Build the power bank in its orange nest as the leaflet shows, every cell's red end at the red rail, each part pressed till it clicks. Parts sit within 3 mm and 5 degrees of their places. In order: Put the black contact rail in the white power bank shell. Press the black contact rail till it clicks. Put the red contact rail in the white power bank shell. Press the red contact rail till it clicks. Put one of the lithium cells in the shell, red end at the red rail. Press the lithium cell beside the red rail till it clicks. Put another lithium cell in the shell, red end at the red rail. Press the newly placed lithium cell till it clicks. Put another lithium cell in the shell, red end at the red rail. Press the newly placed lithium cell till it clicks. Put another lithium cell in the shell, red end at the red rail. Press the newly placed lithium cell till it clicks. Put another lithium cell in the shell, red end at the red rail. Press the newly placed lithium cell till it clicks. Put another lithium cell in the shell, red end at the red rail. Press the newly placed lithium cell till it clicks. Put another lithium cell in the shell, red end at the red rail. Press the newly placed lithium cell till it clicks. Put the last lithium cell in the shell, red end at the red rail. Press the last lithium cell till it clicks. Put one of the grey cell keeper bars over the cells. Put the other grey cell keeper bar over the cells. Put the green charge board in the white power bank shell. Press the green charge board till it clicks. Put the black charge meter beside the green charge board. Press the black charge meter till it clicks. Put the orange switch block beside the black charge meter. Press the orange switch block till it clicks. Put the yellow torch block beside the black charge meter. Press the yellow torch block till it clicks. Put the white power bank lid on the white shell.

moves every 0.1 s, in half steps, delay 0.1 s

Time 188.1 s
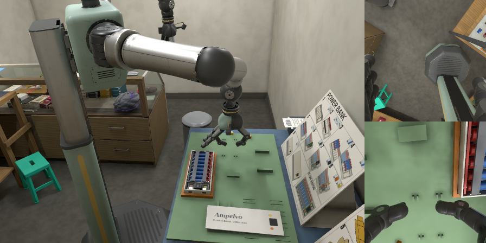C530 R537664480500600500401500515031t500471629i523602629m500519631r477599632e516561417 L478610618499600500533500406126t500576645i523426647m500426647r477426647e415505644

R527502542t500506500
R527502542
R528502541t500504500
R530504542t500499500m500499500
R528504541t500501499i500499501m500496498r500502498
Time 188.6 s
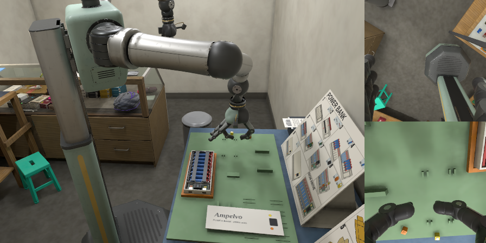C530 R545665492500600500401500515022t500478629i523602629m500518631r477599632e522562430 L478610618499600500533500406126t500576645i523426647m500426647r477426647e415505644

R527504542t500501500i500500499m500500499r500504497
R527504542t500501500m500500499
R527504542t500503500m500502501
R528504541
R528506541t500502500i500502498
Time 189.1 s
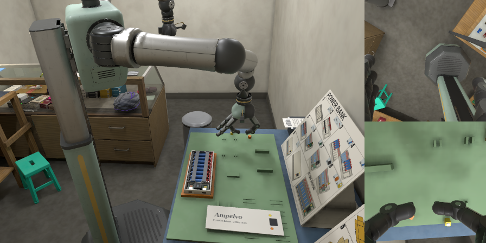C530 R553667504500600500401500515020t500479629i523599632m500517630r477602630e527563442 L478610618499600500533500406126t500576645i523426647m500426647r477426647e415505644

R528506541
R526504540i500502498
R525504537
R518502529i500502498
R513502518
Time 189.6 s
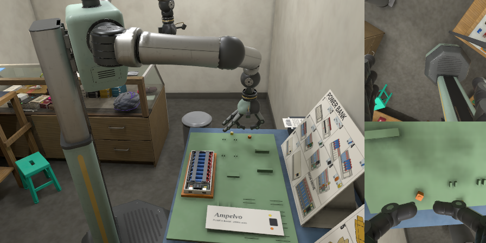C530 R561669515500600500401500515019t500481629i523597634m500517631r477603629e529565456 L478610618499600500533500406126t500576645i523426647m500426647r477426647e415505644

R506500510
hold
R498498499
hold
hold
hold
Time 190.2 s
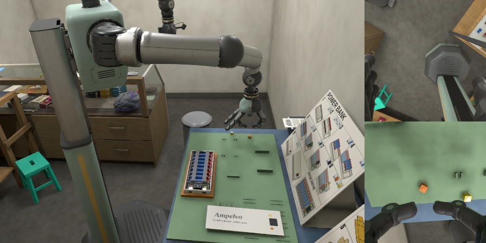C530 R562669518500600500401500515019t500481629i523595635m500517631r477603629e529566460 L478610618499600500533500406126t500576645i523426647m500426647r477426647e415505644

hold
R497498496
hold
R499498497
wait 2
R498506499500516500500e500500509
R499512497500532500500
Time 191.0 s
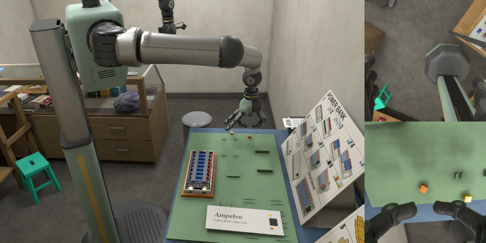C530 R563669518500600500401500515019t500481629i523595635m500517631r477603629e529566459 L478610618499600500533500406126t500576645i523426647m500426647r477426647e415505644

R499514497500538500500
R499514497500538500500
R499514497500538500500
R499512497500538500500
R498514499500538500500
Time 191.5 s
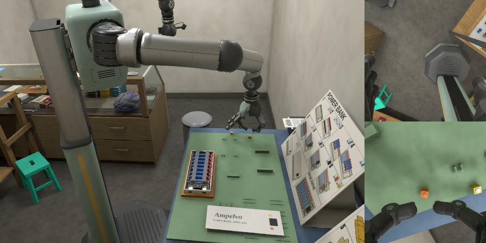C530 R563673518500600500413500550019t500481629i523595635m500517631r477603629e529569460 L478610618499600500533500406126t500576645i523426647m500426647r477426647e415505644

R500514500500534500500
R498520499500522500500
R499524497
R499522497
R498512499
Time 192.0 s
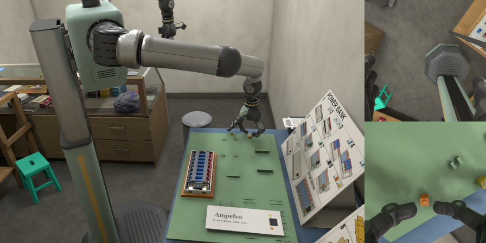C530 R563679518500600500425500566019t500481629i523595635m500517631r477603629e528574462 L478610618499600500533500406126t500576645i523426647m500426647r477426647e415505644

R498504499
hold
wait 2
R497500498t500504500i500507494m500496500
R497500498501500498500t500505500m500495500
Rt500505500m500495500
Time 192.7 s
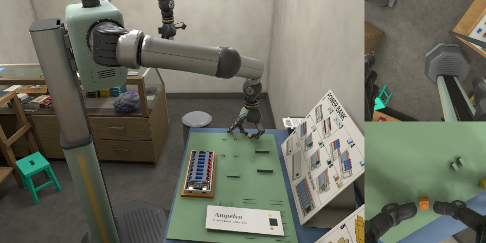C530 R563680518500600500425500566018t500481629i523596635m500517631r477603629e528575462 L478610618499600500533500406126t500576645i523426647m500426647r477426647e415505644

Rt500504500m500495500
Rt500503500m500495500
Rt500503500m500495500
Rt500500499m500498499
Rt500502498i500501499m500495497r500497502
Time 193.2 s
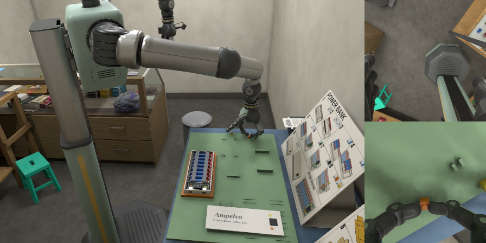C530 R563680518500600500425500566007t500486630i523600631m500511631r477603629e528575461 L478610618499600500533500406126t500576645i523426647m500426647r477426647e415505644

Ri500498501m500495496r500495504
Rt500503498i500497503m500494497r500494505
R498490499t500504498i500497502r500494505
R496478495i500498501m500494497r500494505
R491456488500498500500t500505497i500497502m500493496r500493505
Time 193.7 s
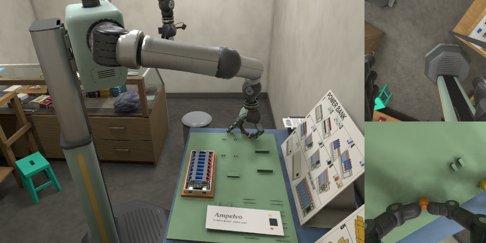C530 R563680518500600500425500566006t500486629i523596635m500510630r477597634e528575461 L478610618499600500533500406126t500576645i523426647m500426647r477426647e415505644

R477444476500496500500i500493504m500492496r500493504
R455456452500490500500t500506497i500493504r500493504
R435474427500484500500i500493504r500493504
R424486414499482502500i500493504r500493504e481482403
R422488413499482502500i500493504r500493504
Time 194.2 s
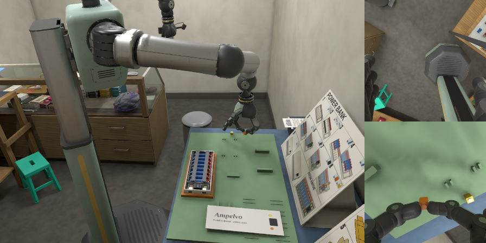C530 R554670508501600500420501561006t500486629i523588640m500510631r477587641e527569446 L478610619499600500533500406126t500576645i523426647m500426647r477426647e415505644

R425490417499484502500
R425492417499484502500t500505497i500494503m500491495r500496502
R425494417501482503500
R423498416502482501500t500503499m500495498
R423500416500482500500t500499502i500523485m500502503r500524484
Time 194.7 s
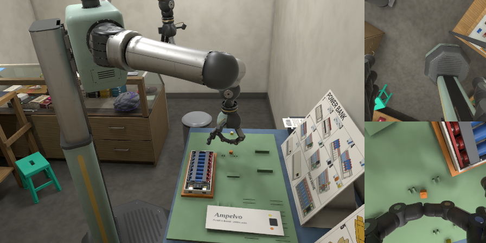C530 R534667485501600500412501547000t500490627i523579644m500504628r477579645e517566420 L478610618499600500533500406126t500576645i523426647m500426647r477426647e415505644

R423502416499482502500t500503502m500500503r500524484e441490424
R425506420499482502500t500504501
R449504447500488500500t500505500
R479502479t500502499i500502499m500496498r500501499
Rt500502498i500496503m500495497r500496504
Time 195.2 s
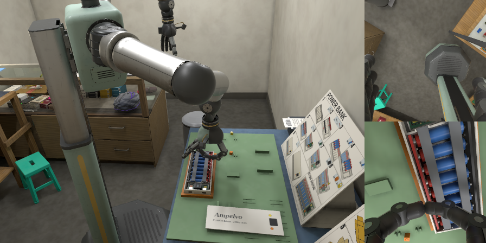C530 R516668465501600500405501533000t500491630i523601630m500506631r477602630e501565400 L478610618499600500533500406126t500576645i523426647m500426647r477426647e415505644

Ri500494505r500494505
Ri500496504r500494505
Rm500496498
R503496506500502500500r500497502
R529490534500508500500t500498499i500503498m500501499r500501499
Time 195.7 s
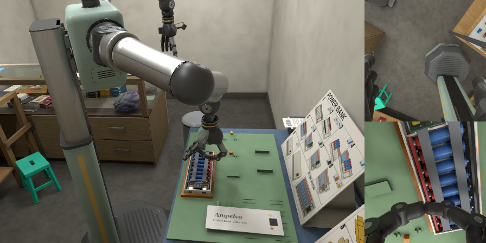C530 R516669465500600500405500532000t500491629i523595636m500505631r477596634e501565400 L479610618499600500533500406126t500576645i523426647m500426647r477426647e415505644

R556486563500516500500t500493500i500505496m500509500r500505496
R571490578500520500500t500490500i500505495m500513500r500508494
R569498577500520500500t500491500
R561506571500518500500t500495500i500503497m500506500
R550510558499516497500i500502498e542504569
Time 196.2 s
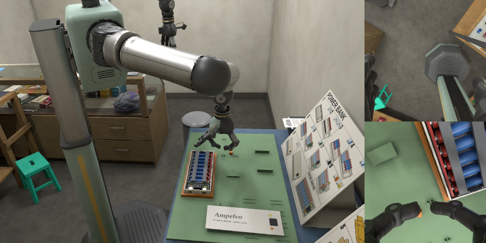C530 R528667478500600500410500543011t500485629i523600632m500514631r477601630e514566414 L479610618499600500533500406126t500576645i523426647m500426647r477426647e416505644

R535510540499510497500t500499500
R521504523501506498500
R507502508
R501500503i500502498
hold
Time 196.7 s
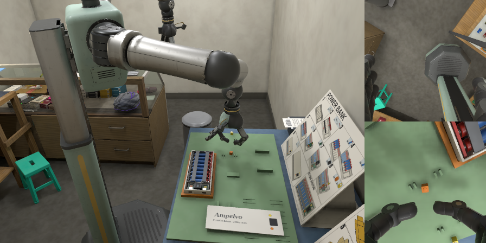C530 R539669490501600500415501553018t500481629i523598633m500517631r477601630e520567426 L478610618499600500533500406126t500576645i523426647m500426647r477426647e415505644

hold
R497524498500496500500i500503498
R497546498500492500500
R497546498i500504497
R497534498i500504496
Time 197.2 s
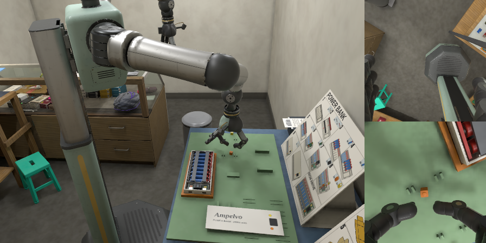C530 R539674490500600500414500550019t500481629i523598633m500517631r477601630e520569427 L478610618499600500533500406126t500576645i523426647m500426647r477426647e415505644

R497524498500500500500
R498512499i500503497
Ri500502498
R498500499
hold
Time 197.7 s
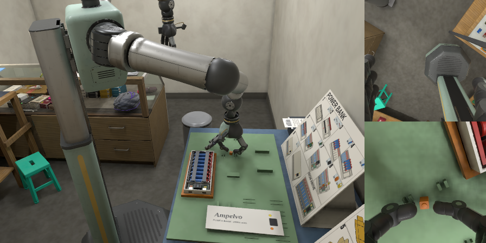C530 R539680490500600500413500550019t500481629i523598633m500517631r477601630e520572428 L478610618499600500533500406126t500576645i523426647m500426647r477426647e415505644

hold
R497500501t500502500i500505496m500498500
R497502501t500505500m500495500
hold
Rt500504500m500495500
Rt500504500m500495500
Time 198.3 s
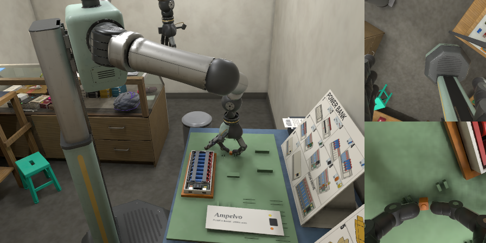C530 R538681490500600500413500550011t500484629i523601631m500513631r477601630e520573428 L478610618499600500533500406126t500576645i523426647m500426647r477426647e415505644

Rm500495500
Rt500499499m500499499
Rt500501498i500500499m500497497r500500499
Ri500498502m500495497r500498502
R498498499t500503499i500496503r500496503
R497490498i500497502r500497502
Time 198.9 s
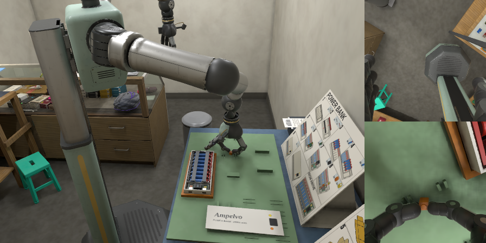C530 R539681490500600500413500550007t500486628i523599632m500510630r477599632e520573428 L478610618499600500533500406126t500576645i523426647m500426647r477426647e415505644

R497478496t500503499i500497502r500497502
R491456491500498500500t500504498i500494504m500495498r500495504
R479442479500494500500i500493505m500494497r500493505
R455450452500490500500t500505498i500493504m500493497
R434472429500486500500t500506497i500493504m500492496r500495503
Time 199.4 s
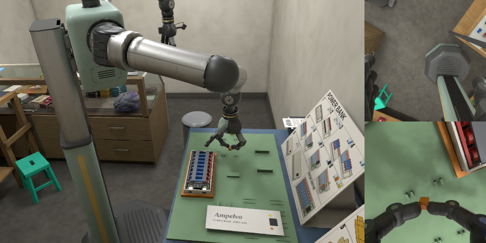C530 R537674489500600500413500549006t500486629i523594636m500510630r477594636e519569424 L479610618499600500533500406126t500576645i523426647m500426647r477426647e415505644

R426484418500484500500i500493504r500494503e448482421
R424488414500482500500i500493504r500494504
R425494417499482502500i500494503r500493504
R423500416499482502500i500494503
R423506416500482500500r500498501
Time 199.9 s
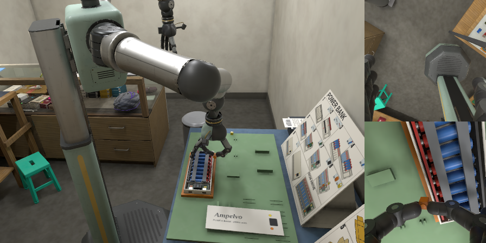C530 R518668467501600500406501534006t500486629i523582643m500510630r477584643e503565402 L478610618499600500533500406126t500576645i523426647m500426647r477426647e415505644

R424512419500482500500r500498501
R430514425499484502500
R438514431499486502500
R455512450500490500500
R473506471500494500500
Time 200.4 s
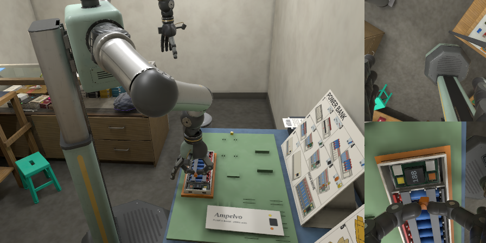C530 R499671446500600500402500519006t500486629i523578645m500510631r477581644e479562385 L478610618499600500533500406126t500576645i523426647m500426647r477426647e415505644

R488502489
hold
R498500499500500500500
R498498499
hold
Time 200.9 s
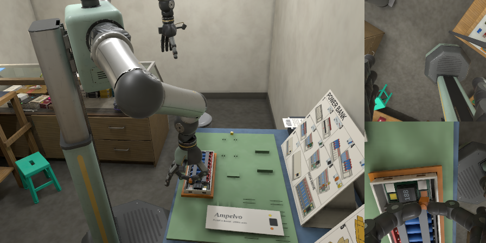C530 R496672442500600500401500516006t500486629i523578645m500510631r477580644e474561383 L479610618499600500533500406126t500576645i523426647m500426647r477426647e416505644

hold
hold
hold
R499498502
hold
hold
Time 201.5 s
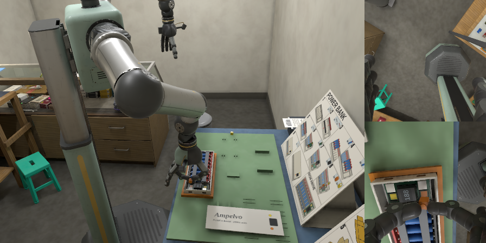C530 R496672442500600500401500516006t500486629i523578645m500510631r477580644e474561383 L479610618499600500533500406126t500576645i523426647m500426647r477426647e415505644

R497500501
hold
R497502501501498498500
R497508501503494495500
R498514499503494495500
R498516499500496496500
R500512500
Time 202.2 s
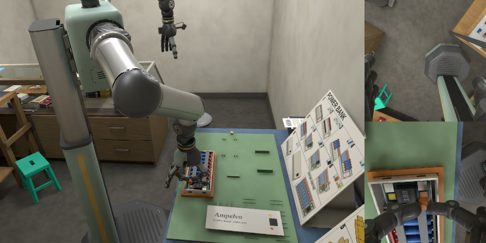C530 R496674442502600501401502513006t500486629i523578645m500510631r477580644e473561382 L478610618499600500533500406126t500576645i523426647m500426647r477426647e415505644

R498508499
hold
R497500501
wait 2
R497500501t500504497m500494497
Rt500502499m500498499
Rt500499500m500501500
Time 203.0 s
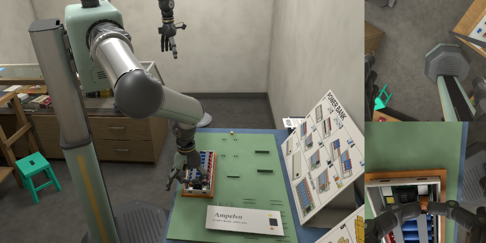C530 R496676442503600501401503513006t500486629i523578645m500510630r477580644e474561383 L478610618499600500533500406126t500576645i523426647m500426647r477426647e415505644

hold
R498496499501502503500t500498500m500502500
R498490499499504506500
R498490499t500497500i500507497m500505500r500506497
R499494502499502502500t500498500i500515491r500513492
